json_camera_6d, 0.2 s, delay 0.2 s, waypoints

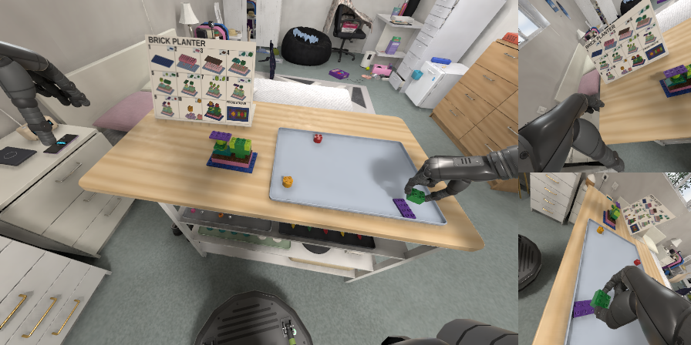R 420 57 457, -3 64 76, -86 -41 31, 13, tips 16 28 124, 15 67 125, 7 45 63, -10 42 56, -22 41 51. L -343 -99 307, -3 64 77, 20 76 -62, 96, tips 15 12 123, 21 -106 124, 4 -106 125, -13 -107 122, -28 -104 102. Base. Head -11 40. Camera 448, 3 -64 -77
{"right": {"position": [0.420, 0.057, 0.457], "rotation": [-0.515, 0.645, -0.565, -0.856, -0.413, 0.310], "gripper": 0.013, "thumb": [0.016, 0.028, 0.124], "index": [0.015, 0.067, 0.125], "middle": [0.007, 0.045, 0.063], "ring": [-0.010, 0.042, 0.056], "little": [-0.022, 0.041, 0.051]}, "left": {"position": [-0.343, -0.099, 0.307], "rotation": [0.980, -0.132, 0.150, 0.197, 0.758, -0.622], "gripper": 0.096, "thumb": [0.015, 0.012, 0.123], "index": [0.021, -0.106, 0.124], "middle": [0.004, -0.106, 0.125], "ring": [-0.013, -0.107, 0.122], "little": [-0.028, -0.104, 0.102]}, "base": [0.000, 0.000, 0.000], "head": [-0.201, 0.701]}

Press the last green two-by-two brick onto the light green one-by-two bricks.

{"right": {"position": [0.365, 0.031, 0.457], "rotation": [-0.636, 0.580, -0.508, -0.771, -0.507, 0.386], "gripper": 0.001, "thumb": [0.020, 0.064, 0.109], "index": [0.021, 0.032, 0.109], "middle": [0.007, 0.045, 0.063], "ring": [-0.010, 0.042, 0.056], "little": [-0.021, 0.040, 0.052]}, "left": {"position": [-0.344, -0.099, 0.308], "rotation": [0.980, -0.131, 0.151, 0.197, 0.757, -0.623], "gripper": 0.096, "thumb": [0.015, 0.012, 0.123], "index": [0.021, -0.106, 0.124], "middle": [0.004, -0.106, 0.125], "ring": [-0.013, -0.107, 0.122], "little": [-0.028, -0.104, 0.102]}, "base": [0.000, 0.000, 0.000], "head": [-0.198, 0.701]}
